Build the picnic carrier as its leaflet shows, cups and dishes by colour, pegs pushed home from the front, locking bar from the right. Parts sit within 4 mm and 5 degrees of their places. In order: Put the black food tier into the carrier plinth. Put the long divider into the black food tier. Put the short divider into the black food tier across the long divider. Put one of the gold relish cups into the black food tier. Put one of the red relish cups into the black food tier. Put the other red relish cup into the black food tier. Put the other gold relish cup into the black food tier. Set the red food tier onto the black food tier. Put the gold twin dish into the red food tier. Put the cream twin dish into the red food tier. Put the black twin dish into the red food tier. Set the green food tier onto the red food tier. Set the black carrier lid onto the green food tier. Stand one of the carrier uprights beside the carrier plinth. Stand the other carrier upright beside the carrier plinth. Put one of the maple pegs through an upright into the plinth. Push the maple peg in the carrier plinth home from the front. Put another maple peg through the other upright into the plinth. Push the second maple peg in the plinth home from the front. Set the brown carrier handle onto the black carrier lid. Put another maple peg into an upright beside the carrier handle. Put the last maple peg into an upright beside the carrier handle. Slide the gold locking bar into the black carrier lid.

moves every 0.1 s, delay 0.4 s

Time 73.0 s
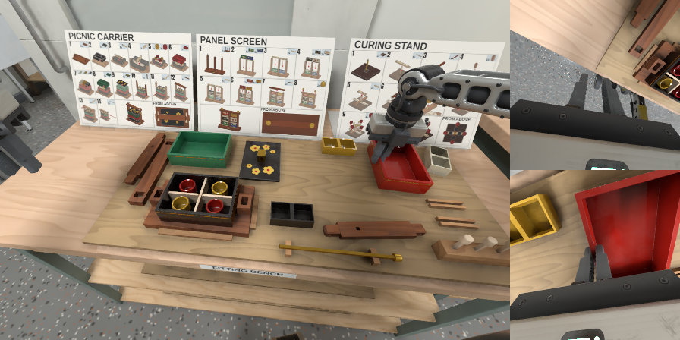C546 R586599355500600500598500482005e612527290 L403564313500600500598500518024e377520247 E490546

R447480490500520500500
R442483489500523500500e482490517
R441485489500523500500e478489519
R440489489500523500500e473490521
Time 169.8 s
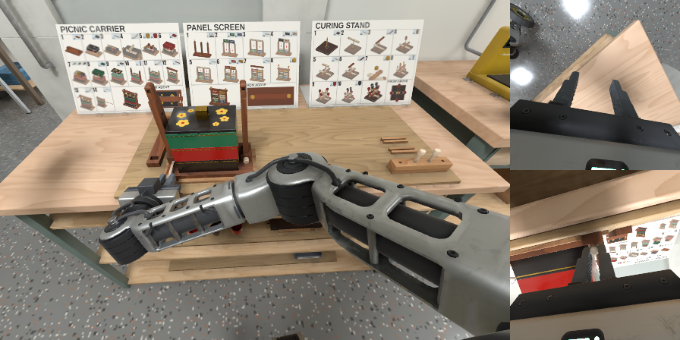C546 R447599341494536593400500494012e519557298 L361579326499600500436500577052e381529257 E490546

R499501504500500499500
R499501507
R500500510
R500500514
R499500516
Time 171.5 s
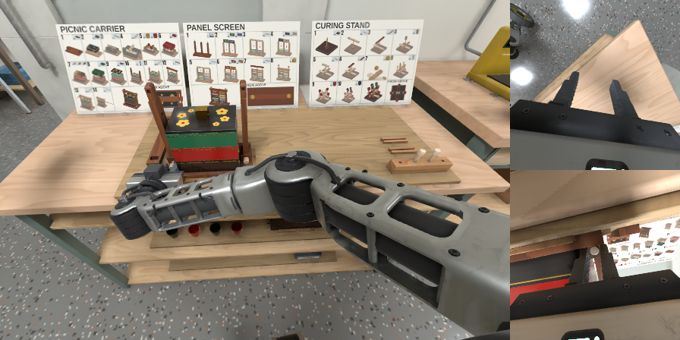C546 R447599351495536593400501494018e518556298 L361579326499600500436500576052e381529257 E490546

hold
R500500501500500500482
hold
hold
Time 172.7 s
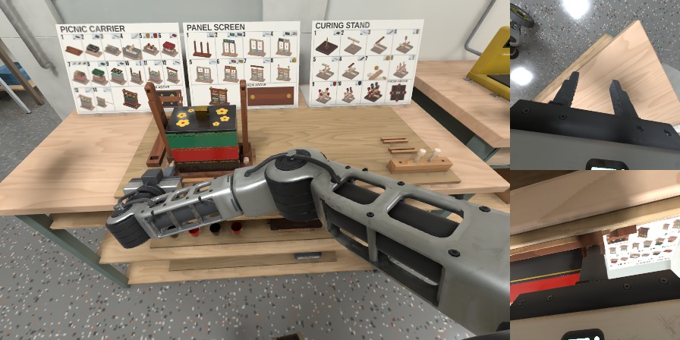C546 R447599349495535593400501494000e518555298 L361579326499600500436500577052e381529257 E490546

hold
hold
R501499494
R502498485500500500500
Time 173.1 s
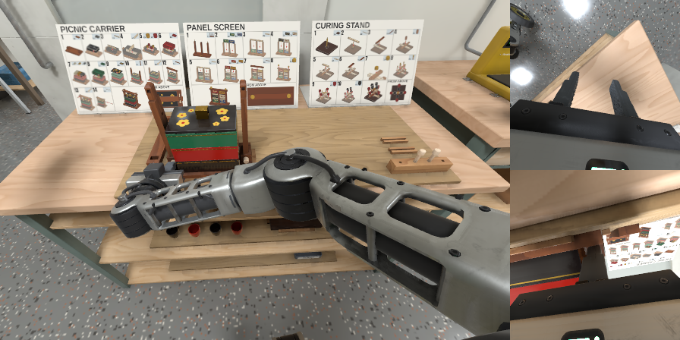C546 R447599352495536593400501494000e517555298 L361579326499600500436500577052e381529257 E490546

R504496471499500501500
R511494462498501502500
R530493472493503507500
R549494489489505512500
R559494503486507514500
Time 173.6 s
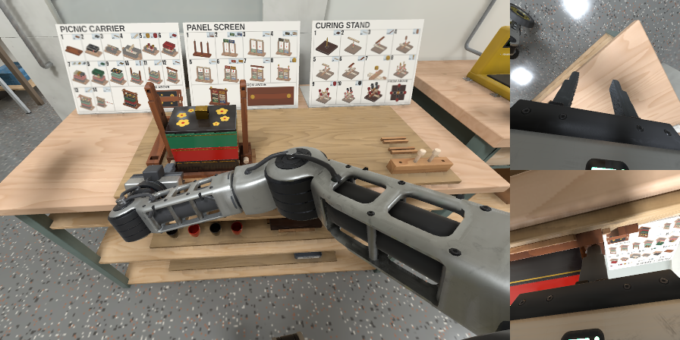C546 R447598347494536593400501494000e519556299 L361579326500600500436500576052e381529257 E490546

R561494509485508515528e567497518
R561494511485508515500
R561495511486507515500
R561495511486508514500
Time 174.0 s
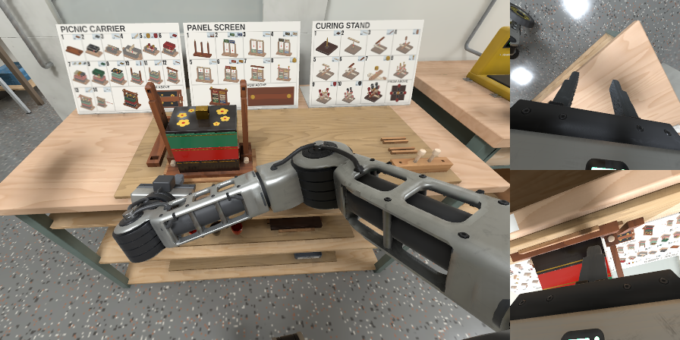C546 R459596338494544590401490498000e531556305 L361579326500600500436500576052e381529257 E490546

R560494511485509513500
R559494511485509512500
R560495510485510512500
R560495510484511511500
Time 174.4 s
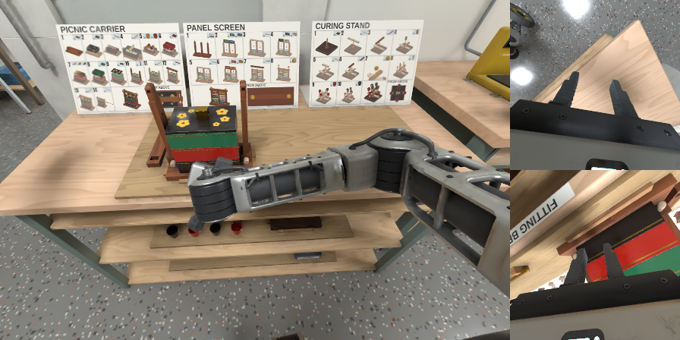C546 R486593341491561579406469513028e562556310 L361579326500600500436500576052e381529257 E490546

R560494511484512509500
R559494510485512509500
R559494510485512509500
R560494510484512509500
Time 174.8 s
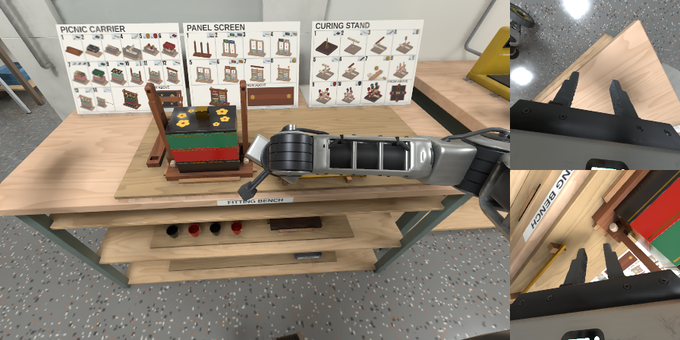C546 R515591346487577563418456537028e597550299 L361579326500600500436500576052e381529257 E490546

R560493510484512508500
R560493509484513507500
R559493509484514506500
R559493509484514504500e506489494
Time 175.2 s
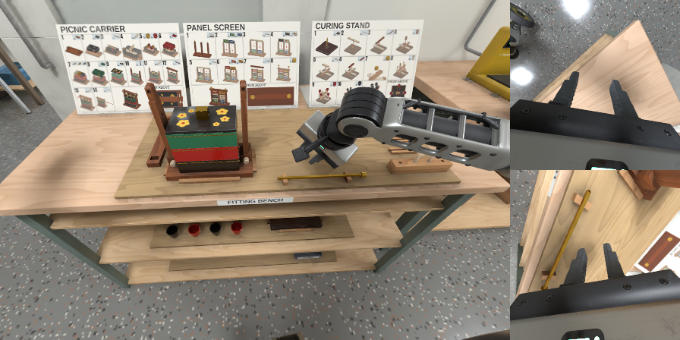C546 R538588350486586548431456558028e610544290 L361579326500600500436500576052e381529257 E490546

R559493509483514503500
R560493509483514503500
R558494509484514503500
R554494509486513502500
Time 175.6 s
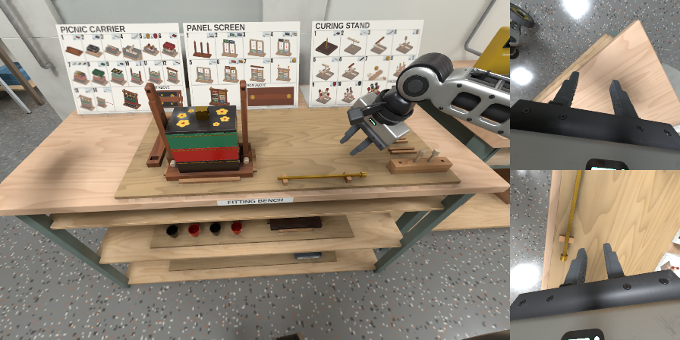C546 R565585354483594529450466580028e618538281 L361579326500600500436500576052e381529257 E490546

R547494508487511501500
R533496505491508501500
R520498503494505500500
R510499502
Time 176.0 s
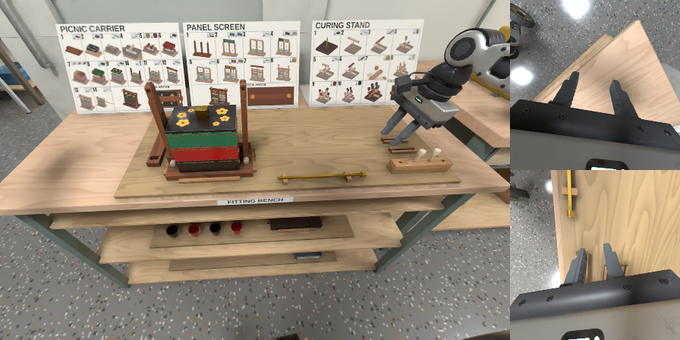C546 R591581358481598509470486594028e617535283 L361578326499600500436500576052e381529257 E490546

hold
hold
B501500499
B505500489
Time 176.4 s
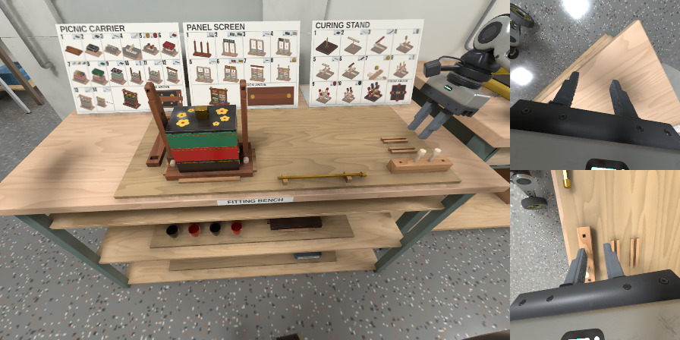C546 R606579360479598497482499598028e611534291 L361578326499600500436500577052e381529257 E490546

B512500472
R501501500 L501500502 B518499460
R502501500 B519499459
B513500472
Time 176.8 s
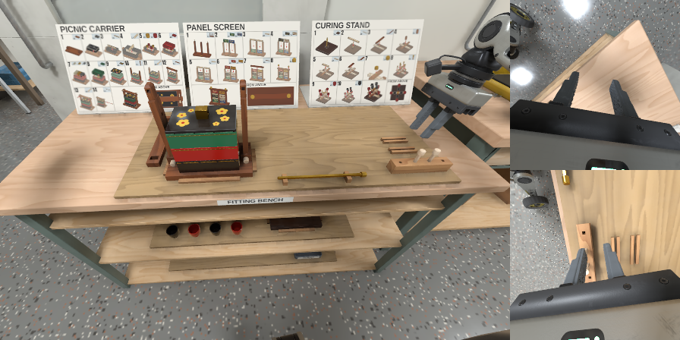C546 R607579361479598496482500598028e611534291 L361578326499600500436500576052e381529257 E490546

R499499500
L498500497
L499500498
hold
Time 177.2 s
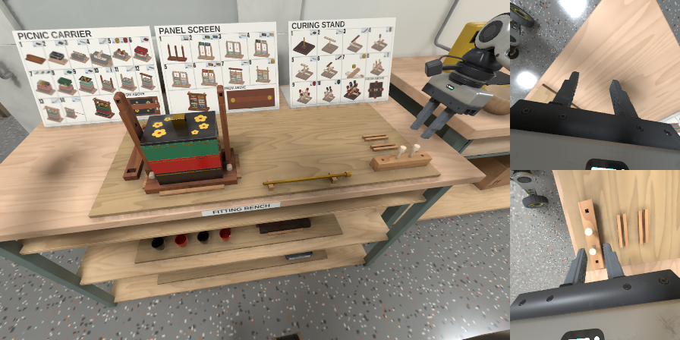C546 R607580360480598496482500598028e611534291 L361578326500600500436500577052e381529257 E490546

hold
hold
L505502505501497500500
L511504512503493500500
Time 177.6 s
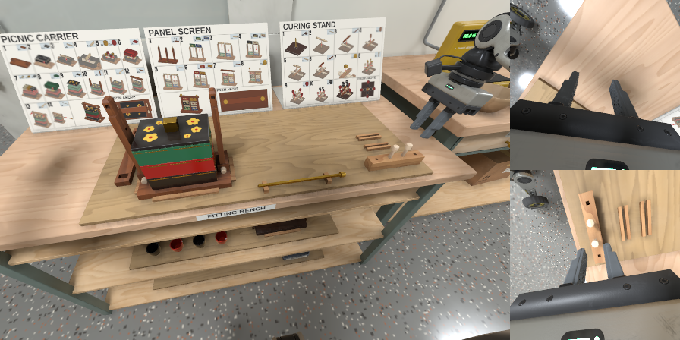C546 R607579361480598496482500598028e611534291 L361578326499600500436500576052e381529257 E490546

L521506522506487500500
L530509531508481499500
L538512539509477499500
L542513544511474498500
